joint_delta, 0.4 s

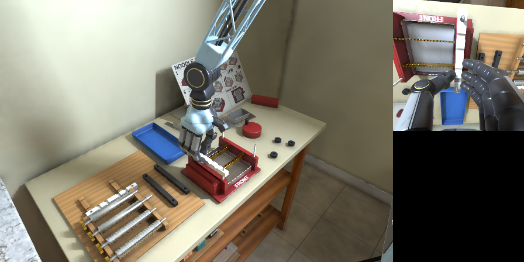R joints 6 42 10 110 -7 27 -72, 684 45 119, 1 6 -100, 17 98 7, 10, tips 0 -18 176, 30 16 177, 0 16 178, -30 16 178. Torso joints 647. Base. Camera 274 586 697, 50 -64 -59, -80 -60 -3

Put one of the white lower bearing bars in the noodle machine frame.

R499510498499498490501490t500515494i500491497m500491497r500490496 B500500500
